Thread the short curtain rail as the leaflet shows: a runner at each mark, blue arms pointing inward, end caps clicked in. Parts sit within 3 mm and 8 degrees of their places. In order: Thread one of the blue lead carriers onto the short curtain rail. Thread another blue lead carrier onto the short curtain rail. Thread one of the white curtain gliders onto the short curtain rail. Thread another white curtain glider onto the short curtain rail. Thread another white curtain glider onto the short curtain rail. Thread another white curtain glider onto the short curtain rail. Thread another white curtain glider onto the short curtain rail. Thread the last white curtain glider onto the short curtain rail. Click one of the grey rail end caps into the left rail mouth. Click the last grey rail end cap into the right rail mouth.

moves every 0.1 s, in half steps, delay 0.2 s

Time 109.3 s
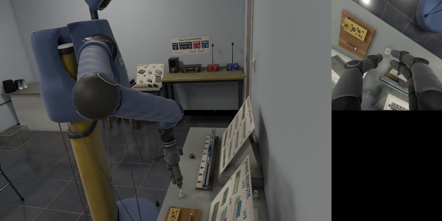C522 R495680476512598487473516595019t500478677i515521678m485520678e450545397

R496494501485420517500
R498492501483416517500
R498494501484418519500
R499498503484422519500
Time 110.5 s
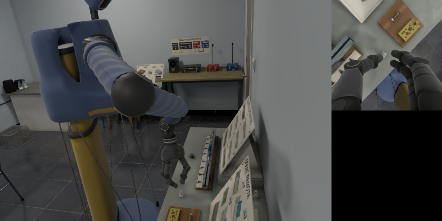C522 R495680475508596472413493452019t500478677i515521678m485520678e472549405

R496496501487424528500e525502510
R496496501487424528500
R499498503487424528500e537496518
R499500503488426530500e542490520
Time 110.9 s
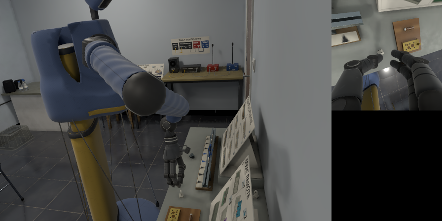C522 R495679475506594468455474414019t500478677i515521678m485520678e479550408

R498500501488428530500e543486522
R498504501490438525500e531492518
R496506501493452520500
R496510501495468515500
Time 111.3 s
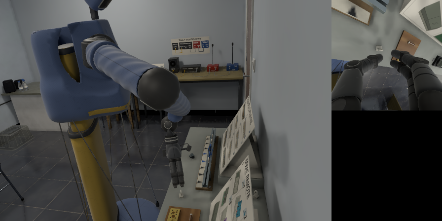C522 R495680474505593463513463408019t500478677i515521678m485520678e489549413

R499512503497482510500e508500503
R499508503e500500500
hold
R497496503500500500500
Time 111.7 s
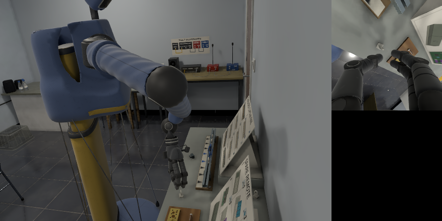C522 R495682474505592461540462417019t500478677i515521678m485520678e494549416

hold
R496498501500498500500
R498500501500494500500
R498504501500488500500
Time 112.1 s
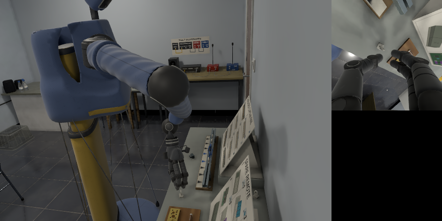C522 R495683474505592461541463417019t500478677i515521678m485520678e494549417

R497510503500482500500
R497516503499476498500
R497520503499476498500
R496524501500480500500
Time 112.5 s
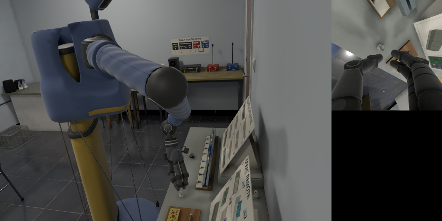C522 R495684474507592461548463421019t500478677i515521678m485520678e493550416

R496526501500488500500
R497524503
R500516504
R497508503
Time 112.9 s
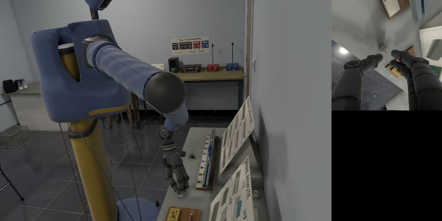C522 R495690474513592462559462428019t500478677i515521678m485520678e492554416

R497502503
hold
hold
Rt500505500i500495500m500496500
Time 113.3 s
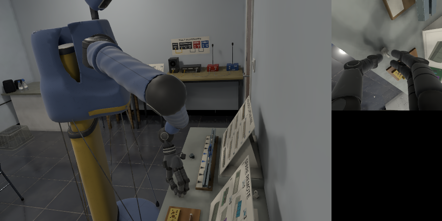C522 R495693474513592462559462428019t500478677i515521678m485520678e492555416

Rt500506500m500495500
Rt500506500i500494500m500495500
Rt500506500i500494500m500495500
Rt500506500i500494500m500495500
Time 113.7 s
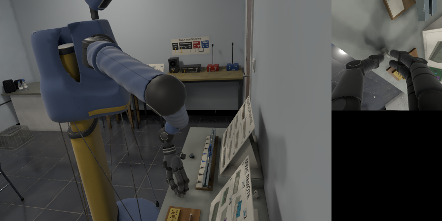C522 R495693474513592462559462428011t500483677i515517678m485517678e492555416

Rt500506500i500494500m500495500
Rt500505500i500494500m500495500
Rm500495500
Rt500510495i500492496m500494497
